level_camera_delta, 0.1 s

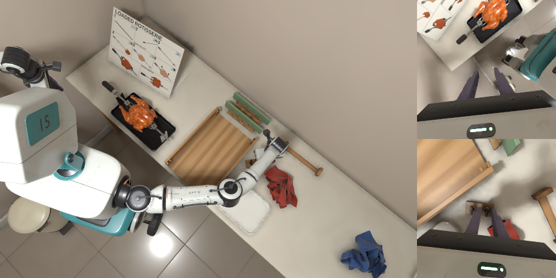R 371 1241 314, 0 100 0, 99 0 13, 29. L -496 938 481, 3 100 8, 37 7 -93, 46. Base. Camera 1286, 8 94 32, 100 -9 0

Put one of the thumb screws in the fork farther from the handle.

R500500500500501500471 L500500500 B500500500
